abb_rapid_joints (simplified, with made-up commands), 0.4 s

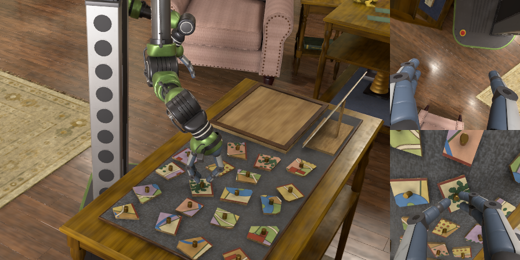R joints 76 8 98 37 -89 116, 256 -648 844, 0 0 -100, -99 11 0, 15, tips 0 -17 145, 12 15 147, -12 15 147. L joints 0 -46 122 0 -107 0, 128 220 739, 16 0 -99, -99 0 -16, 126, tips 0 75 145, 12 -74 147, -12 -74 147. Torso joints 634. Base. Camera 217 -2001 1826, 0 85 -52, 100 3 6
T_ROB_R: MoveAbsJ [75.8,8.3,97.6,36.9,-89.5,116.0], v10, fine, tool0;
T_ROB_R: g_MoveTo 14.6;
T_ROB_R: Set_thumb [0.0,-16.6,145.4];
T_ROB_R: Set_index [11.5,15.1,146.7];
T_ROB_R: Set_middle [-11.5,15.1,146.7];
T_ROB_L: MoveAbsJ [-0.1,-45.8,122.4,0.0,-107.3,0.0], v10, fine, tool0;
T_ROB_L: g_MoveTo 126.1;
T_ROB_L: Set_thumb [0.0,75.2,145.4];
T_ROB_L: Set_index [11.5,-74.1,146.5];
T_ROB_L: Set_middle [-11.5,-74.1,146.5];
Set_torso [633.6];
Set_base [0.0,0.0,0.0];

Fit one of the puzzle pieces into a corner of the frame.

T_ROB_R: MoveAbsJ [75.8,8.0,95.9,37.0,-87.9,114.7], v30, fine, tool0;
T_ROB_R: Set_thumb [0.0,-16.4,145.6];
T_ROB_R: Set_index [11.5,14.6,146.2];
T_ROB_R: Set_middle [-11.5,14.6,146.2];
T_ROB_L: MoveAbsJ [-0.1,-45.8,122.3,0.0,-107.2,0.0], v10, fine, tool0;
Set_base [-0.1,-0.2,0.0];
